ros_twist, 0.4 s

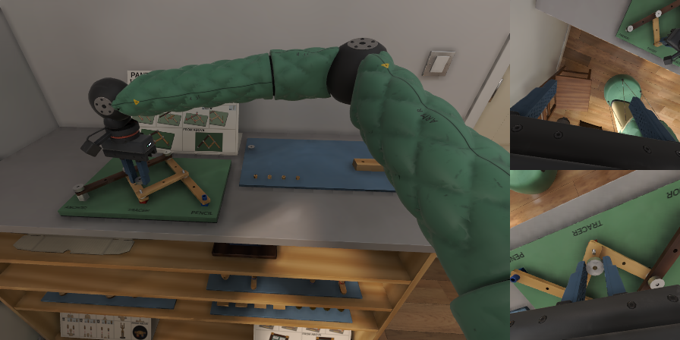R 682 239 91, 0 0 -100, 31 95 0, 25. L 548 543 485, 0 0 -100, 0 -100 0, 110. Base. Head -6 34. Camera 149 -3 465, 82 -10 -57, -11 -99 1

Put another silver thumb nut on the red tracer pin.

right_twist: {linear: {x: -0.012, y: 0.005, z: -0.010}, angular: {x: 0.00, y: 0.00, z: 0.00}}
right_gripper: {position: 0.000}
left_twist: {linear: {x: 0.000, y: 0.000, z: 0.000}, angular: {x: 0.00, y: 0.00, z: 0.00}}
left_gripper: {position: 0.110}
cmd_vel: {linear: {x: 0.000, y: 0.000}, angular: {z: 0.000}}
head: {pan: 0.00, tilt: 0.00}
